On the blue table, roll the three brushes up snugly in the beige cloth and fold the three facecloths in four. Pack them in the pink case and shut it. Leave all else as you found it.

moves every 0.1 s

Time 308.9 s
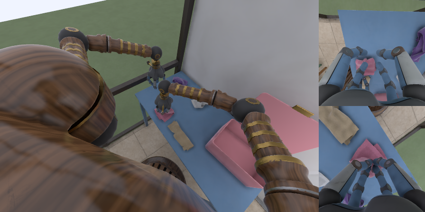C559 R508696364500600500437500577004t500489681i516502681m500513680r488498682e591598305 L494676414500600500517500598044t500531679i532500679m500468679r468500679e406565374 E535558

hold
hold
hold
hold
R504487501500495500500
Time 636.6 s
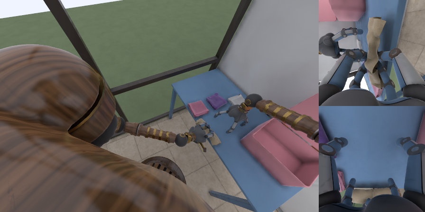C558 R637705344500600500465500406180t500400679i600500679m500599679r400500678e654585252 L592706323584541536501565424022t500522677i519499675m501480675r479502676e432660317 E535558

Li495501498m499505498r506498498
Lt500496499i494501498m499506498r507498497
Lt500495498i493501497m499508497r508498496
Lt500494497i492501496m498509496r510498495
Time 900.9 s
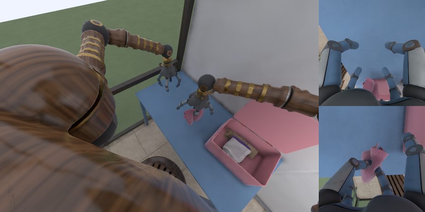C558 R561670346506600501478503403007t500487679i616500677m505513679r385500677e636570283 L521679414512598483523514596109t500564679i564500679m500436679r436500679e428562383 E535558

R508498498503513500500
R508498498502512500500
R509498499502512500500
R509498499502513500500
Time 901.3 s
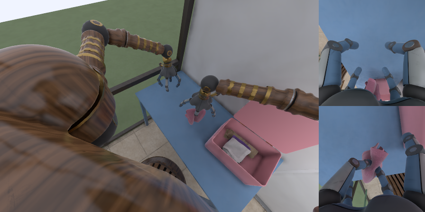C558 R565670346506600504457506410007t500487679i616500677m505513679r385500677e638571280 L521679414512598483523514596109t500564679i564500679m500436679r436500679e428562383 E535558

R508498499502513500500
R507499499502512500500
R505499499502507500500
hold
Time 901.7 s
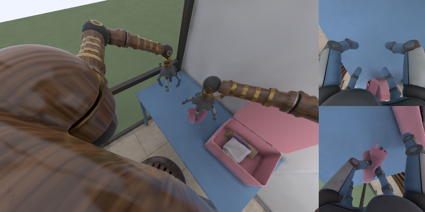C558 R568670347507600506443509418007t500487679i616500677m506513679r385500677e640572278 L521679414512598483523514596109t500564679i564500679m500436679r436500679e428562383 E535558

hold
hold
hold
hold
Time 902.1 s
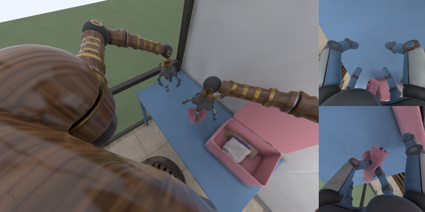C558 R568670347507600506443509418007t500487679i616500677m506513679r385500677e640572278 L521679414512598483523514596109t500564679i564500679m500436679r436500679e428562383 E535558

hold
R500498498500501500500
hold
R500498499
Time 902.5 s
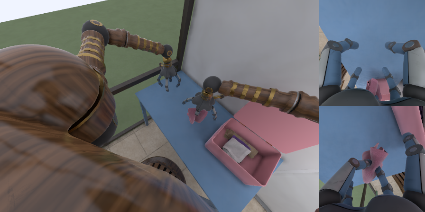C558 R568670346507600506442509419007t500487679i616500677m506513679r385500677e640572278 L521679414512598483523514596109t500564679i564500679m500436679r436500679e428562383 E535558

hold
hold
hold
hold
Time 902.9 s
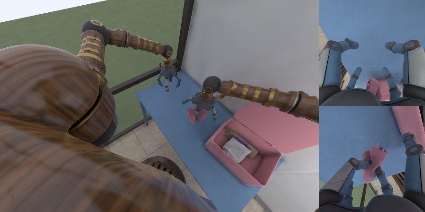C558 R568670347507600506442509419007t500487679i616500677m506513679r385500677e640572278 L521679414512598483523514596109t500564679i564500679m500436679r436500679e428562383 E535558

hold
hold
hold
R491499497499503502500
